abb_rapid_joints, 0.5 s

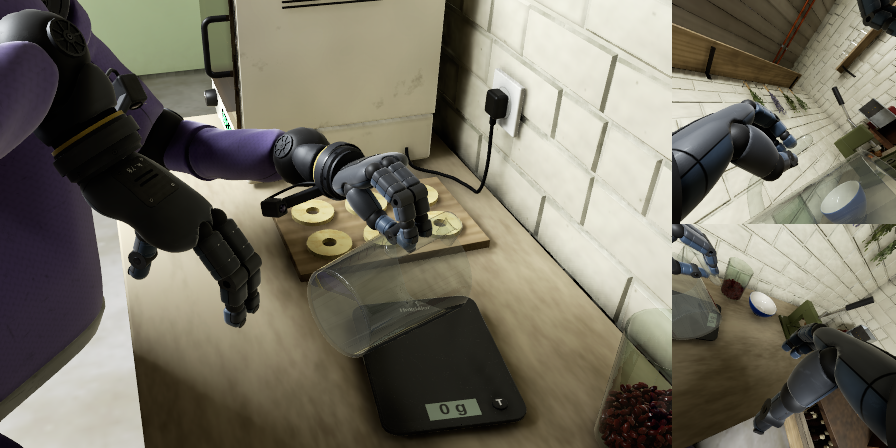R joints 99 1 -87 106 -120 100 -79, 408 72 282, 0 0 -100, 100 0 0, 83, tips 17 -11 104, 26 92 107, 7 92 107. L joints 1 35 0 116 80 -12 -40, 516 284 240, 82 -36 -45, -42 18 -89, 3, tips 17 -29 105, 26 -48 106, 7 -48 106. Torso joints 424. Camera 723 -287 655, -38 74 -56, 89 46 1
T_ROB_R: MoveAbsJ [99.2,1.2,-87.4,105.6,-119.6,99.6,-78.9], vmax, fine, tool0;
T_ROB_R: g_MoveTo 82.6;
T_ROB_R: Set_thumb [16.7,-10.8,104.2];
T_ROB_R: Set_index [26.3,91.7,106.6];
T_ROB_R: Set_middle [7.2,91.7,106.6];
T_ROB_L: MoveAbsJ [1.3,35.3,0.2,115.9,79.9,-12.1,-39.8], vmax, fine, tool0;
T_ROB_L: g_MoveTo 3.3;
T_ROB_L: Set_thumb [17.2,-28.6,104.9];
T_ROB_L: Set_index [26.3,-47.5,106.1];
T_ROB_L: Set_middle [7.2,-47.6,106.1];
Set_torso [424.1];

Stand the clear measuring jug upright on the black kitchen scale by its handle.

T_ROB_L: MoveAbsJ [2.1,37.8,-3.5,116.6,68.5,-10.9,-48.7], vmax, fine, tool0;
T_ROB_L: g_MoveTo 0.0;
T_ROB_L: Set_thumb [22.1,-62.2,86.3];
T_ROB_L: Set_index [26.3,-24.0,90.4];
T_ROB_L: Set_middle [7.2,-33.7,99.1];
